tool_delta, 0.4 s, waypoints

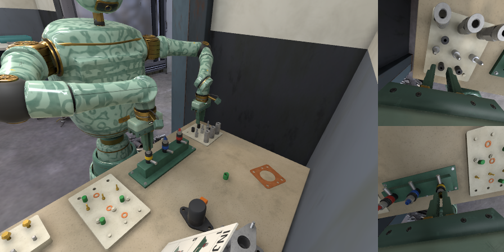R -124 412 522, 0 100 0, -63 0 -77, 9. L 87 488 858, 1 100 0, -63 1 -78, 27. Base. Camera 543, 3 52 85, 100 -6 0

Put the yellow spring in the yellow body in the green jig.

R500501503500500500510 L500500500 B500500500
